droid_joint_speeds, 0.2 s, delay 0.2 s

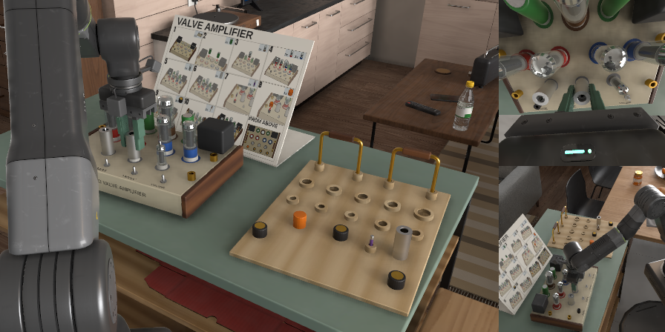R joints -96 44 74 0 62 37, 69 564 99, 0 0 -100, 85 -52 1, 27. Torso joints 432. Base. Camera 233 -451 610, 7 87 -49, 100 -8 1

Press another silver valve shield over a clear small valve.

[0.00, 0.04, 0.00, 0.00, -0.05, 0.00, 1.00, 0.000, 0.000, 0.000, 0.00]
